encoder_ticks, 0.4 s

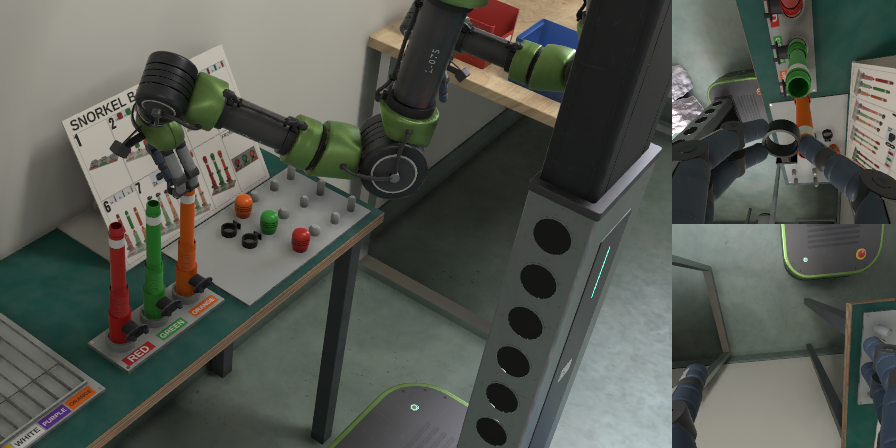R joints -7 -19 112 -40 -97 -87, 334 -260 947, 0 0 -100, 0 100 0, 126, tips 0 -75 146, 12 74 147, -12 74 147. L joints 40 1 112 37 -96 140, 414 397 1058, -10 -21 -97, 97 -25 -5, 23, tips 0 20 145, 12 -21 146, -12 -21 146. Torso joints 815. Base. Camera -468 1309 1984, 42 -67 -62, -80 -60 10
1970,1828,3326,1596,947,1061,126,0,-75,146,12,74,147,-12,74,147,2501,2059,3318,2465,956,3642,23,0,20,145,12,-21,146,-12,-21,146,815,0,0,2048

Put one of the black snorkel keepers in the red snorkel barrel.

1970,1828,3327,1596,947,1062,126,0,-75,146,12,74,147,-12,74,147,2595,2204,3148,2484,915,3548,9,0,13,143,12,-16,144,-12,-14,145,815,0,0,2048
